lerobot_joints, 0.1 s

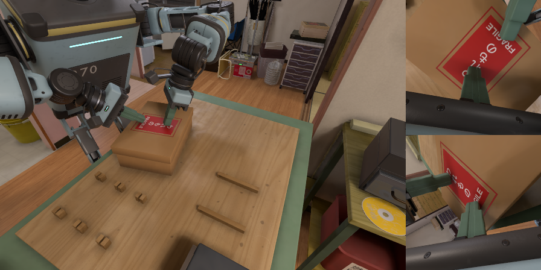R joints 133 46 -115 139 -134 32 140, 401 -33 111, 31 70 -64, -25 -59 -77, 0. L joints 129 24 -99 97 113 -70 -51, 472 15 111, -16 -30 -94, -87 50 -1, 0. Torso joints 360. Base. Camera 873 -297 477, -49 59 -64, 75 66 4
{"right_j1.pos": 133.1, "right_j2.pos": 46.4, "right_j3.pos": -114.6, "right_j4.pos": 139.4, "right_j5.pos": -134.4, "right_j6.pos": 32.0, "right_j7.pos": 140.4, "right_grip.pos": 0, "left_j1.pos": 129.5, "left_j2.pos": 23.8, "left_j3.pos": -99.2, "left_j4.pos": 97.2, "left_j5.pos": 112.9, "left_j6.pos": -70.2, "left_j7.pos": -51.2, "left_grip.pos": 0, "t1.pos": 360.4, "forward.pos": 0.0, "left.pos": 0.0, "turn_left.pos": 0.0}

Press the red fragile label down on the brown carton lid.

{"right_j1.pos": 134.7, "right_j2.pos": 46.2, "right_j3.pos": -114.6, "right_j4.pos": 139.6, "right_j5.pos": -132.0, "right_j6.pos": 32.0, "right_j7.pos": 139.7, "right_grip.pos": 0, "left_j1.pos": 129.8, "left_j2.pos": 23.9, "left_j3.pos": -98.9, "left_j4.pos": 97.2, "left_j5.pos": 113.1, "left_j6.pos": -70.9, "left_j7.pos": -51.0, "left_grip.pos": 0, "t1.pos": 360.2, "forward.pos": 0.1, "left.pos": -0.1, "turn_left.pos": 0.0}
